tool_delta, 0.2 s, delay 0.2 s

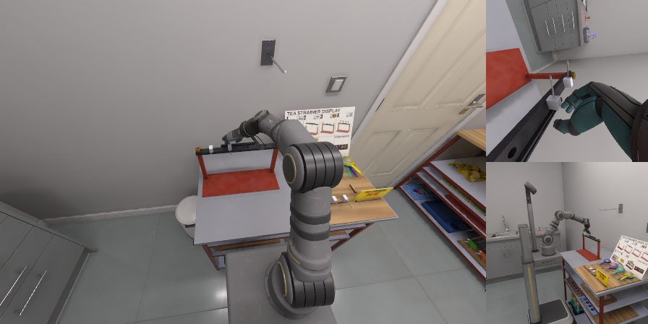R -47 481 576, -10 82 57, -99 -2 -15, 23, tips 12 21 104, 17 57 105, 3 57 105. Base. Head -8 47. Camera 1554, 0 73 68, 100 0 0

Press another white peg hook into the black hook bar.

R508499509500500500501t500500500i501501500m500499500
